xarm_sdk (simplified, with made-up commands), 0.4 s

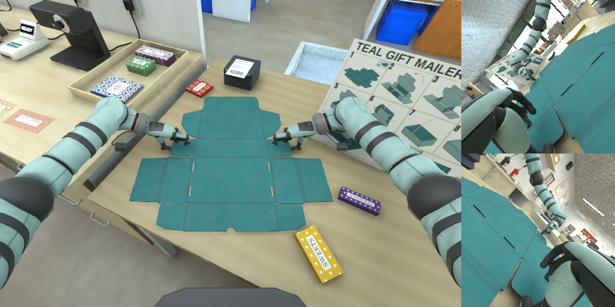R 572 -163 15, 0 37 -93, 0 93 37, 32, tips 14 7 92, 13 67 92, 5 37 62. L 571 161 16, 0 -36 -93, -1 93 -36, 31, tips 13 -8 92, 13 -67 92, 5 -36 63. Base. Head 0 45. Camera 150 0 544, 60 0 -80, 0 -100 0
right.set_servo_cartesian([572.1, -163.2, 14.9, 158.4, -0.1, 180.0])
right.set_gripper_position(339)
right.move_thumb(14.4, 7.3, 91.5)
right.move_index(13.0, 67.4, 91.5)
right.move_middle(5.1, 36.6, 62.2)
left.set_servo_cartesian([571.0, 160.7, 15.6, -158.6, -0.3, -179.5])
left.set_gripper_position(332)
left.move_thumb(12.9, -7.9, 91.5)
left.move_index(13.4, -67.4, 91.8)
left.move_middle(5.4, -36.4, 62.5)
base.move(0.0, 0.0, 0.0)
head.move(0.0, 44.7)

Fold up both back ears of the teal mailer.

right.set_servo_cartesian([570.4, -147.3, 48.1, 153.8, -0.2, 180.3])
right.set_gripper_position(154)
right.move_thumb(12.4, 15.0, 89.3)
right.move_index(12.6, 67.4, 91.5)
right.move_middle(5.1, 36.3, 63.0)
left.set_servo_cartesian([569.5, 145.3, 49.0, -153.9, -0.3, -180.0])
left.set_gripper_position(149)
left.move_thumb(13.0, -15.1, 89.5)
left.move_index(13.5, -67.6, 91.8)
left.move_middle(5.5, -36.4, 61.8)
